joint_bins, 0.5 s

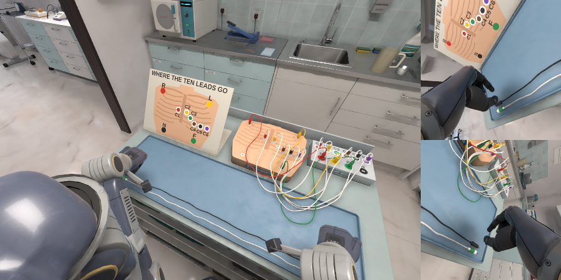R joints -54 -6 17 133 -42 -104 12, 338 -192 88, 0 -45 -89, 100 -5 3, 3, tips 15 34 124, 16 60 126, 6 44 74, -10 40 66, -22 39 60. L joints -22 1 73 127 12 -85 -51, 322 452 81, -2 42 -91, -100 -8 -2, 3, tips 15 -34 124, 16 -60 126, 6 -44 74, -10 -40 66, -21 -39 59. Torso joints 614. Base. Camera 104 37 618, 63 31 -71, 45 -90 0

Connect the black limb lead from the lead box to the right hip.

107 93 125 117 113 135 145 8 128 128 128 128 128 128 128 128 128 128 128 128 128 128 128 123 79 111 108 124 192 142 8 128 128 128 128 128 128 128 128 128 128 128 128 128 128 128 128 128 128 128
